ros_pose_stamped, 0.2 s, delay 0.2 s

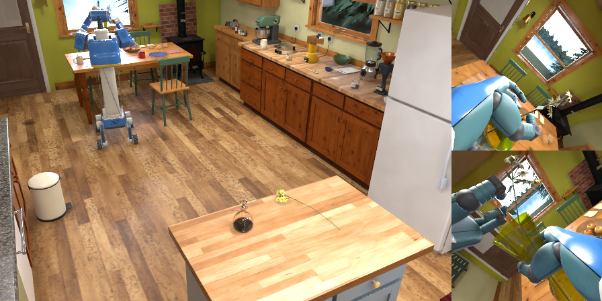R 590 -40 364, 31 94 -17, 94 -32 -9, 2, tips 16 34 121, 22 57 122, 5 46 120. L 617 -92 474, 53 -83 -16, -77 -55 32, 18, tips 17 -24 106, 17 -70 108, 7 -44 74. Base. Camera -4618 97 1276, 84 -27 -47, -31 -95 0
right_pose: {position: {x: 0.5905, y: -0.0402, z: 0.3642}, orientation: {x: -0.641, y: -0.420, z: -0.502, w: 0.402}}
right_gripper: {position: 0.0022}
right_thumb: {thumb_x: 0.0161, thumb_y: 0.0341, thumb_z: 0.1212}
right_index: {index_x: 0.0217, index_y: 0.0568, index_z: 0.1224}
right_middle: {middle_x: 0.0050, middle_y: 0.0458, middle_z: 0.1200}
left_pose: {position: {x: 0.6175, y: -0.0916, z: 0.4743}, orientation: {x: 0.719, y: -0.252, z: 0.507, w: 0.402}}
left_gripper: {position: 0.0176}
left_thumb: {thumb_x: 0.0174, thumb_y: -0.0242, thumb_z: 0.1062}
left_index: {index_x: 0.0171, index_y: -0.0696, index_z: 0.1075}
left_middle: {middle_x: 0.0067, middle_y: -0.0440, middle_z: 0.0737}
base: {forward: 0.0000, left: 0.0000, turn_left: 0.000}

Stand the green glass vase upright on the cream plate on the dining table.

right_pose: {position: {x: 0.5901, y: -0.0403, z: 0.3649}, orientation: {x: -0.642, y: -0.420, z: -0.501, w: 0.401}}
right_gripper: {position: 0.0000}
right_thumb: {thumb_x: 0.0214, thumb_y: 0.0612, thumb_z: 0.1102}
right_index: {index_x: 0.0204, index_y: 0.0440, index_z: 0.1181}
right_middle: {middle_x: 0.0050, middle_y: 0.0415, middle_z: 0.1178}
left_pose: {position: {x: 0.6106, y: -0.0817, z: 0.4772}, orientation: {x: 0.719, y: -0.252, z: 0.508, w: 0.402}}
left_gripper: {position: 0.0177}
left_thumb: {thumb_x: 0.0168, thumb_y: -0.0248, thumb_z: 0.1059}
left_index: {index_x: 0.0171, index_y: -0.0697, index_z: 0.1075}
left_middle: {middle_x: 0.0067, middle_y: -0.0440, middle_z: 0.0738}
base: {forward: 0.0001, left: 0.0000, turn_left: 0.000}
